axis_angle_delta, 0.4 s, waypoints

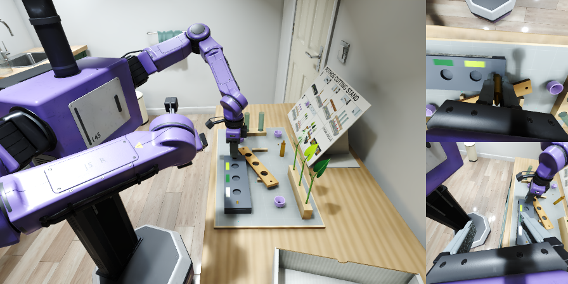R 395 -48 1087, -31 69 -66, 83 54 17, 94. L 464 220 892, 0 0 -100, -15 99 0, 17. Base. Camera 642 -479 1449, -29 77 -57, 95 31 -6

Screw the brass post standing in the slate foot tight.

right position: 0.0 0.0 0.0
left position: 0.1 0.0 0.0; rotation: -0.04 -0.29 -0.96 0.3; gripper: 3.7
base: 0.0 0.0 0.0
